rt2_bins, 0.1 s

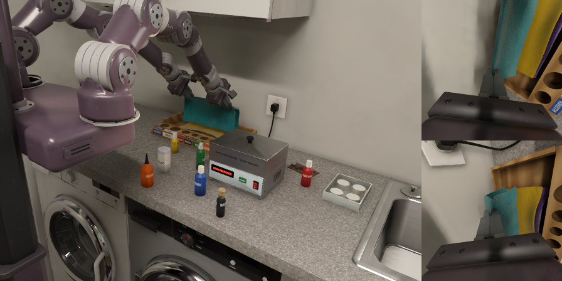R 712 -99 161, 72 -1 -70, -70 0 -72, 4. L 711 92 160, 71 0 -70, -70 1 -71, 4. Base. Camera -423 -793 579, 76 51 -40, 57 -82 5

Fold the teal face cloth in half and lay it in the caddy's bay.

0 133 128 126 129 124 128 255 134 128 126 130 126 128 255 128 128 128
